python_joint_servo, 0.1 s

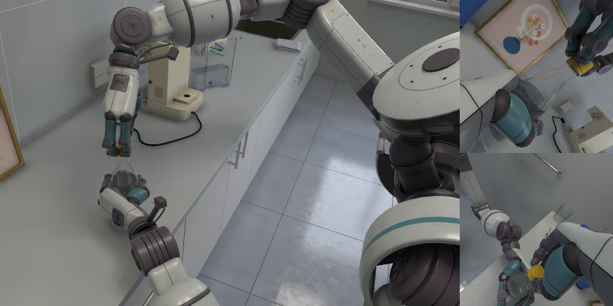R joints 159 23 -122 85 -23 60 114, 740 40 238, -1 -2 -100, -23 97 -2, 21, tips 14 36 152, 30 76 154, 6 78 154. L joints 51 17 -18 118 40 -41 76, 757 -12 101, 25 -96 -8, -97 -25 1, 7, tips 21 -43 149, 30 -79 151, 6 -63 151. Torso joints 293. Camera 302 730 768, 23 -81 -55, -93 -35 12
right.servo_j([2.776, 0.408, -2.127, 1.479, -0.408, 1.055, 1.983])
right.gripper.move(0.021)
right.move_thumb(0.014, 0.036, 0.152)
right.move_index(0.030, 0.076, 0.154)
right.move_middle(0.006, 0.078, 0.154)
left.servo_j([0.894, 0.304, -0.307, 2.067, 0.697, -0.718, 1.334])
left.gripper.move(0.007)
left.move_thumb(0.021, -0.043, 0.149)
left.move_index(0.030, -0.079, 0.151)
left.move_middle(0.006, -0.063, 0.151)
torso.move(0.293)

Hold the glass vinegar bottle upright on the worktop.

right.servo_j([2.785, 0.441, -2.120, 1.534, -0.470, 0.955, 2.133])
right.gripper.move(0.006)
right.move_thumb(0.027, 0.069, 0.141)
right.move_index(0.029, 0.056, 0.147)
right.move_middle(0.006, 0.066, 0.149)
left.servo_j([0.886, 0.296, -0.302, 2.074, 0.673, -0.716, 1.337])
left.gripper.move(0.000)
left.move_thumb(0.022, -0.061, 0.143)
left.move_index(0.030, -0.071, 0.150)
left.move_middle(0.007, -0.059, 0.149)
